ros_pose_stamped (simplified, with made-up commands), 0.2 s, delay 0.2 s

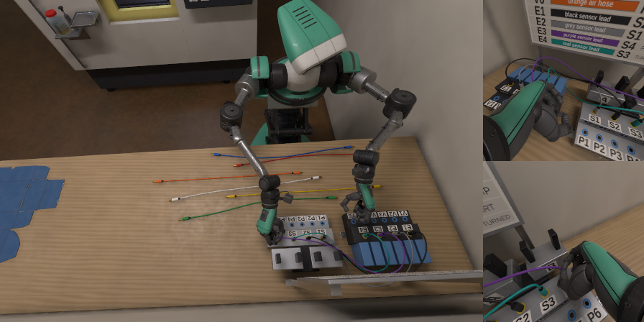R 823 -172 110, 50 50 -71, 71 -71 0, 0, tips 17 40 107, 19 51 108, 7 45 63, -10 43 56, -22 42 51. L 750 84 143, 39 -51 -77, -80 -60 -1, 11, tips 17 -28 107, 17 -66 108, 7 -44 74, -10 -40 66, -21 -39 60. Base. Camera 936 -276 1003, -45 -3 -89, 3 100 -5
right_pose: {position: {x: 0.8227, y: -0.1716, z: 0.1103}, orientation: {x: -0.854, y: -0.354, z: -0.352, w: 0.146}}
right_gripper: {position: 0.0000}
right_thumb: {thumb_x: 0.0172, thumb_y: 0.0396, thumb_z: 0.1069}
right_index: {index_x: 0.0193, index_y: 0.0510, index_z: 0.1078}
right_middle: {middle_x: 0.0067, middle_y: 0.0449, middle_z: 0.0626}
right_ring: {ring_x: -0.0097, ring_y: 0.0430, ring_z: 0.0561}
right_little: {little_x: -0.0219, little_y: 0.0421, little_z: 0.0506}
left_pose: {position: {x: 0.7496, y: 0.0841, z: 0.1428}, orientation: {x: 0.839, y: -0.424, z: 0.307, w: 0.151}}
left_gripper: {position: 0.0114}
left_thumb: {thumb_x: 0.0173, thumb_y: -0.0283, thumb_z: 0.1067}
left_index: {index_x: 0.0174, index_y: -0.0659, index_z: 0.1075}
left_middle: {middle_x: 0.0065, middle_y: -0.0435, middle_z: 0.0740}
left_ring: {ring_x: -0.0101, ring_y: -0.0404, ring_z: 0.0657}
left_little: {little_x: -0.0214, little_y: -0.0394, little_z: 0.0598}
base: {forward: 0.0000, left: 0.0000, turn_left: 0.000}

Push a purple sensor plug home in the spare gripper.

right_pose: {position: {x: 0.8261, y: -0.1685, z: 0.0870}, orientation: {x: -0.856, y: -0.353, z: -0.350, w: 0.145}}
right_thumb: {thumb_x: 0.0210, thumb_y: 0.0625, thumb_z: 0.0900}
right_index: {index_x: 0.0242, index_y: 0.0311, index_z: 0.0918}
right_middle: {middle_x: 0.0067, middle_y: 0.0457, middle_z: 0.0623}
right_ring: {ring_x: -0.0101, ring_y: 0.0434, ring_z: 0.0556}
right_little: {little_x: -0.0222, little_y: 0.0421, little_z: 0.0510}
left_pose: {position: {x: 0.7505, y: 0.0839, z: 0.1419}, orientation: {x: 0.839, y: -0.423, z: 0.306, w: 0.152}}
left_thumb: {thumb_x: 0.0173, thumb_y: -0.0276, thumb_z: 0.1066}
left_index: {index_x: 0.0169, index_y: -0.0662, index_z: 0.1073}
left_middle: {middle_x: 0.0065, middle_y: -0.0436, middle_z: 0.0742}
left_ring: {ring_x: -0.0102, ring_y: -0.0405, ring_z: 0.0653}
left_little: {little_x: -0.0212, little_y: -0.0394, little_z: 0.0599}
base: {forward: 0.0001, left: 0.0000, turn_left: 0.000}
